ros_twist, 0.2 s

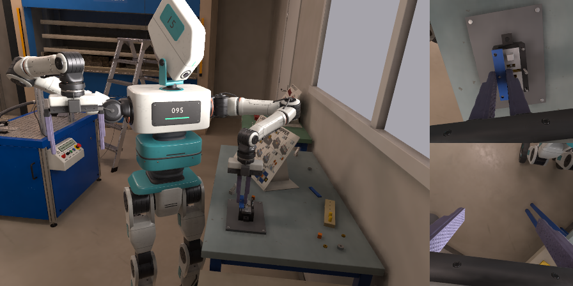R 284 -370 325, 0 0 -100, 0 100 0, 128. L 376 195 77, 0 0 -100, 51 86 0, 17. Base. Camera 1260 -378 678, -84 42 -33, 43 90 6

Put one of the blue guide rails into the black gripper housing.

right_twist: {linear: {x: 0.000, y: 0.000, z: 0.000}, angular: {x: 0.00, y: 0.00, z: 0.00}}
right_gripper: {position: 0.128}
left_twist: {linear: {x: 0.000, y: 0.000, z: -0.022}, angular: {x: 0.00, y: 0.00, z: 0.00}}
left_gripper: {position: 0.000}
cmd_vel: {linear: {x: 0.000, y: 0.000}, angular: {z: 0.00}}
